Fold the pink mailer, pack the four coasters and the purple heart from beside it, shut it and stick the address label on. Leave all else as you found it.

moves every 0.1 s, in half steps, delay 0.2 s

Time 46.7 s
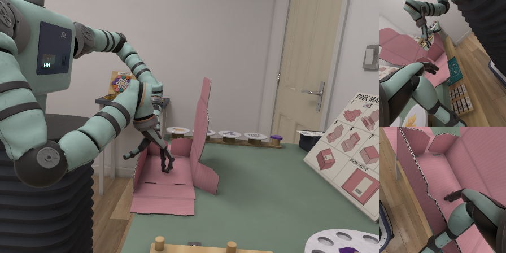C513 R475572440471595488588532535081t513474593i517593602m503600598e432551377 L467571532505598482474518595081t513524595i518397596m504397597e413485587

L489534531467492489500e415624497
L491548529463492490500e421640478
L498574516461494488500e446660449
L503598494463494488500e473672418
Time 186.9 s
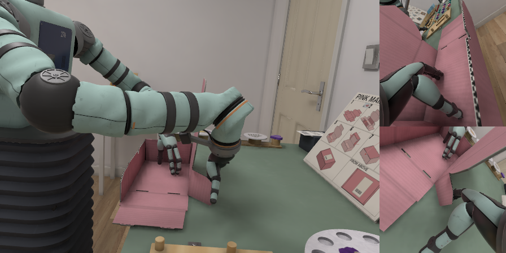C513 R515568388499597474507526596081t513475595i517602596m504604597e448517349 L488575451502600498446503584080t513507604i518414605m503415606e451532541

R435498493 Lt501500499
R431498511 Lm499499501
R437500531
R445500548500500500500 Lt501499500
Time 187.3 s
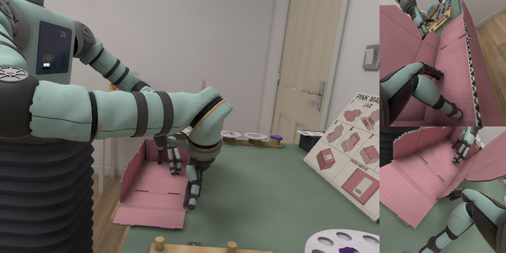C513 R502568383499597474507526596081t513475595i518602596m504604597e438516339 L488575451502600498446503584080t512507604i518414605m503415606e451532541

R462498562499498494500 Lt501497501
R481498568501496488500 Lt501496501
R503498566500494484500 Lt501495501
R520498556498494484500
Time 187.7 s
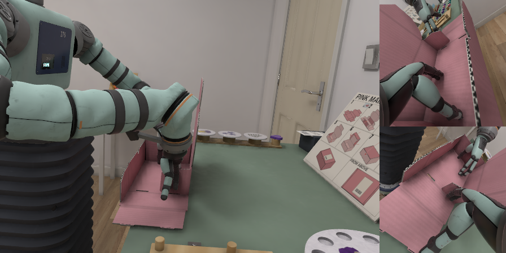C513 R492568394503596473507526596081t513475595i518602596m503603597e436519338 L488575451502600498446503584080t513507603i518414605m503414605e451532541

R529498543500496484500 Lm500499501
R529498531501496488500
R520498516499498492500
hold
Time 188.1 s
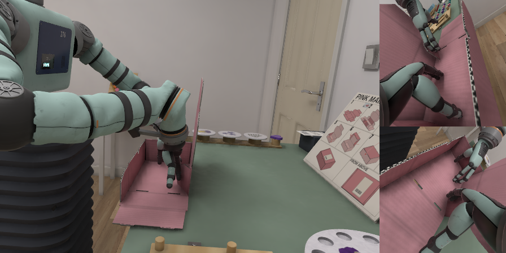C513 R496568406515595474507526596081t513475595i518602596m504603597e440522344 L488575451502600498446502584079t513506604i518414605m504414605e451532541

hold
Rm499500500
Lm499500500
hold
